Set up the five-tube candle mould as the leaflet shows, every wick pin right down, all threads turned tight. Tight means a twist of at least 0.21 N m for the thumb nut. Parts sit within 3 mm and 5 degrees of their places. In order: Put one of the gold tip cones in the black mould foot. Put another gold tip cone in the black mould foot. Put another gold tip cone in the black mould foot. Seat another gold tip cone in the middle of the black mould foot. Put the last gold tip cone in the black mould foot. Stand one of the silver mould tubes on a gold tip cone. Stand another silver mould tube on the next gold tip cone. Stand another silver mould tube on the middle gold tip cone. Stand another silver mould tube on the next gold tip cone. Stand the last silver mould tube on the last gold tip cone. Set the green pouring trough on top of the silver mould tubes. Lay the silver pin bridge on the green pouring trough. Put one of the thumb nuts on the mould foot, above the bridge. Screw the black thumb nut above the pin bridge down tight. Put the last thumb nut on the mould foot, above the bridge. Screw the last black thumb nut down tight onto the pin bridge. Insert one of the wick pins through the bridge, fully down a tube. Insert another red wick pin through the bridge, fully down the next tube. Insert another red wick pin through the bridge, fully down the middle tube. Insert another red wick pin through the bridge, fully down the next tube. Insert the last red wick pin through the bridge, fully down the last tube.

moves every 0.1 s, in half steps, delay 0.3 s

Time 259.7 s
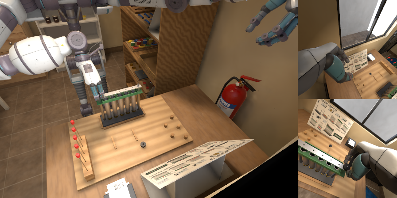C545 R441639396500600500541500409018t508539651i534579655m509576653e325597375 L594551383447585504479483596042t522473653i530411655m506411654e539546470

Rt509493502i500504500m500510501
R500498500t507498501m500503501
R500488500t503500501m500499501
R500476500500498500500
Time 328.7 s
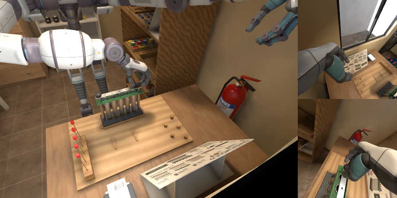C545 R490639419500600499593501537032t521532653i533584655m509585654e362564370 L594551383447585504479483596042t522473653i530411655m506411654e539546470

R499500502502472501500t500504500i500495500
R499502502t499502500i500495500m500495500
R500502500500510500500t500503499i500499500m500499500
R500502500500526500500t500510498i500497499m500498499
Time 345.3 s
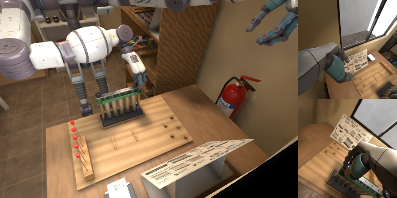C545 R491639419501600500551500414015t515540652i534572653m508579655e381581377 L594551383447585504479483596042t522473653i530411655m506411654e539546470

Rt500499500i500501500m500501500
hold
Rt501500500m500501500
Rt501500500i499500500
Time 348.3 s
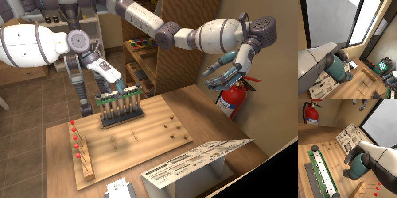C545 R462627385500600500588500453024t522536653i533580655m509580654e327567368 L558588365424565501506506600042t522473653i530411655m506411654e531595466

R436512439500468500500e435496516 L454574495498510519500
R423520443502468501500e430500519 L455572496499508517500
R413526449502472501500e429510524 L456570499499508517500
R411532452502474501500e431518525 L454572500501508516500
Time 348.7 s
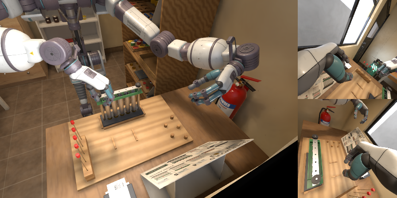C545 R452626372500600500597500477024t522536653i533580655m509580654e312565371 L547603363417555504512510599042t522473653i530411655m506411654e524606465

R414536457502476501500e439520524 L458572503501508516500
R422536460502476501500e450520522 L462570504502508514500
R442530471500478500500e468516516 L471558505500506513500
R463522482500482500500 L476544505501506508500
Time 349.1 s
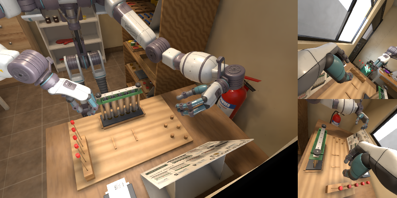C545 R434631361500600500600500498024t522536653i533580655m509580654e297566376 L537618363411544509517513598042t522473653i530411655m506411654e518615465

R482516494 L486530505504504505500
hold
hold
hold
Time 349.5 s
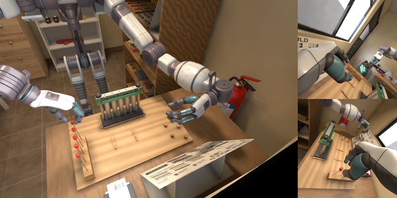C545 R421637354501600501599499514024t522536653i533580655m509580654e289570379 L530630364408536514520514597042t522473653i530411655m506411654e513621464

L500502500
hold
R500506507
R498516519
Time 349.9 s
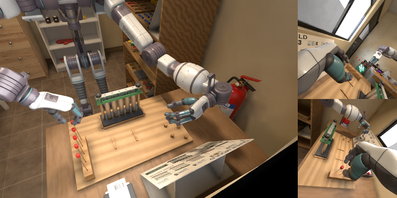C545 R421638354500600501599499515024t522536653i533580655m509580654e289570379 L530631364408535515521513597042t522473653i530411655m506411654e513621464

R496526522502498501500t500503500i500496500m500497500
R496530512t500504500i500495500m500495500
R498526503500500500500t500504500i500494500m500495500
R500514500t500504500i500494500m500495500
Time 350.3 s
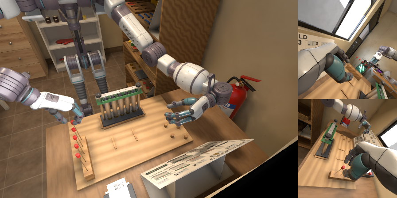C545 R421639356500600501599500515024t522536653i533580655m509580654e289571380 L530632364408535515521513597042t522473653i530411655m506411654e513621464

Ri500494500m500495500
R503500500t499503500i500494500m500495500
Rt499503500i500494500m500495500
Rt500504501i500494500m500495500
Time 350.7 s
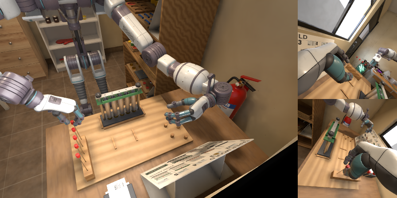C545 R420644358500600501599500516014t522540653i533574655m509575654e289573380 L530632364408535515521513597042t522473653i530411655m506411654e513621464

R501500498t500501500i500499499m500499499
Rt501504498i499499498m500499498
Ri500500499
Rt500505499i500497500m500496500
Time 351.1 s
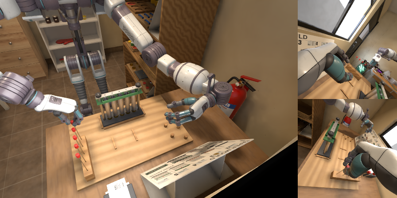C545 R421644358500600501599500516005t521543653i534567655m509570655e289573380 L530631364408535515521513597042t522473653i530411655m506411654e513621464

Rm500496500
hold
hold
R500480500
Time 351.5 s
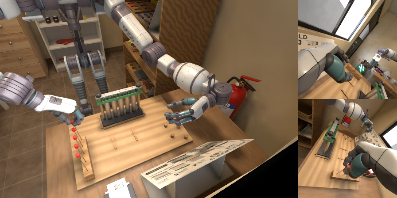C545 R421644357500600501599500516004t522544653i534567655m509570654e289573380 L530631364408535515521513597042t522473653i530411655m506411654e513621464

R500460500
R500444500e497472498
R502442501e500470497
R502440501e498474499
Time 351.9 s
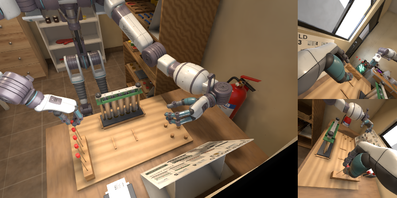C545 R421643357500600501599500516004t522543654i534565655m509569655e289573380 L530632364408535515521513597042t522473653i530411655m506411654e513621464

R502438501502502501500e498474499
R510428507502514501500e498466499
R519418517500526500500e500458497
R529404525498532499500e502450497
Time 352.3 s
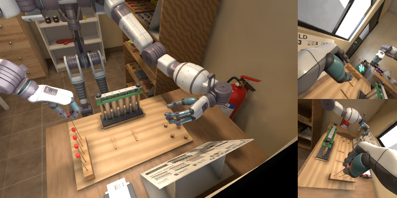C545 R421630357500600501599500516004t522543654i534565655m509569655e288567380 L530631364408535515521513597042t522473653i530411655m506411654e513621464

R532402530500536500500t500506498m499496498
R537398531500536500500t500507498
R538402532500536500500
R538406536500536500500e533440490
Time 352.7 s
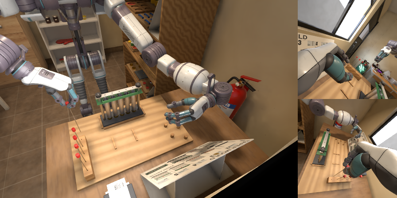C545 R424614360500600501600500500004t522543654i534565655m509569655e288559379 L529632364408535515521513597042t522473653i530411655m506411654e513621464

R536408542500536500500e537434491
R532424550500534500500
R531448559500530500500
R534476574499530502500
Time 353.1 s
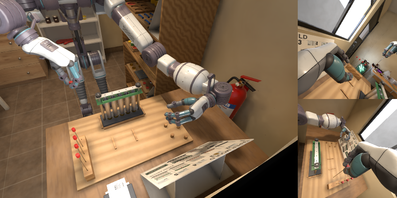C545 R432593367500600501596500473003t522544653i534565655m509569655e293547377 L530632364408535515521513597042t522473653i530411655m506411654e513621464

R540498586499532502500
R544516594500532500500e581468484
R542526590500530500500e584472486
R530526569500522500500
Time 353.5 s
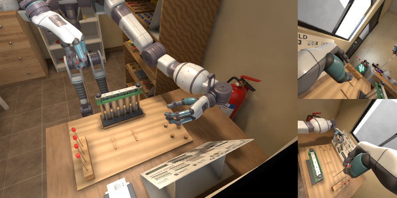C545 R439581380500600501587501451003t522544653i534565655m509569655e303537375 L529631364408535515521513597042t522473653i530411655m506411654e513621464

R520522546500516500500
R509516522 L497502500500500500500
hold
Rt500505498
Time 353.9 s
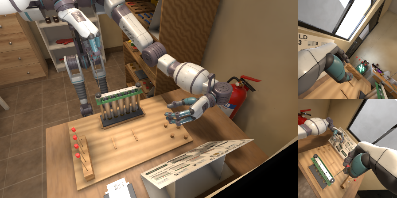C545 R447585398500600501575501434003t522544653i534565655m509569655e319532372 L530631364408535515521513597042t522473653i530411655m506411654e513620464

Rt500504499
R499502502
R499508504497500498500
R499516504495500494500t499505499
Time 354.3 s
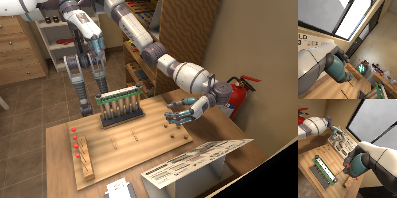C545 R448587400500600501573501431002t522544653i534565655m509569655e323532372 L529631364408535515521513597042t522473653i530411655m506411654e513621464

R498518503
R499516502498500496500
R499510502
hold
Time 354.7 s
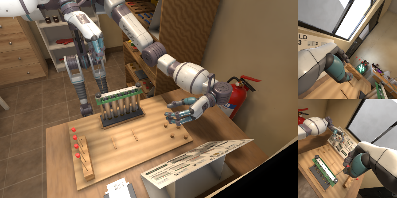C545 R448589401502600499573498431003t522544653i534565655m509569655e322533371 L530631364408535515521513597042t522473653i530411655m506411654e513621464

hold
hold
R500500503
R501500506
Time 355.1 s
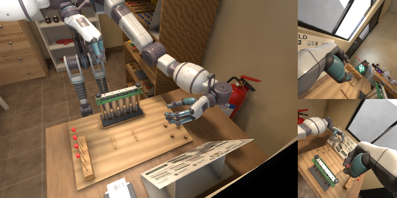C545 R448591401503600498573496431003t522544653i534565655m509569655e322535371 L530631364408535515521513597042t522473653i530411655m506411654e513621464

hold
hold
hold
R497500500
R497502500
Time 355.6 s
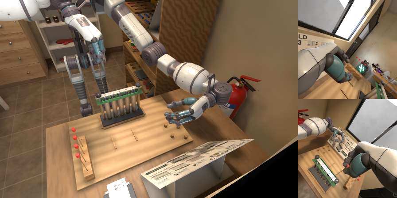C545 R448591402503600498573496431003t522544653i534565655m509569655e322535371 L530631364408535515521513597042t522473653i530411655m506411654e513621464

R497504500
hold
R500504500
R500506500
R500508500
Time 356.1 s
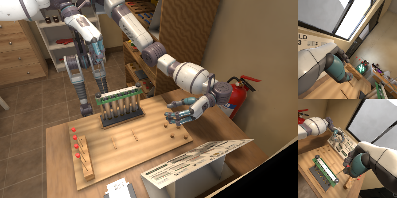C545 R447592402503600498573496431003t522544653i534565655m509569655e322535371 L530631364408535515521513597042t522473653i530411655m506411654e513621464

R500508500
hold
hold
hold
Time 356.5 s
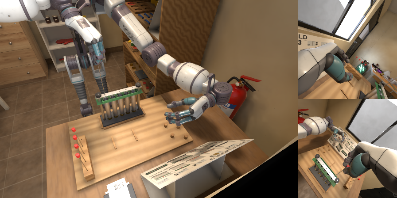C545 R447593402503600498573496431003t522544653i534565655m509569655e322536371 L530631364408535515521513597042t522473653i530411655m506411654e513621464

R501518498e501504498
R502540497e504516495
R504564495503500502500e506534492
R505578494e509546492
